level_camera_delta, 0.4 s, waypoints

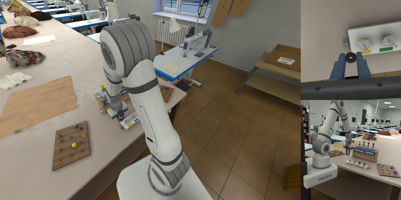R -194 625 417, 0 100 0, 75 0 66, 20. Base. Camera 730, 0 73 69, 100 0 0

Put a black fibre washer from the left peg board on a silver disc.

R523511525501493500489 B500500500
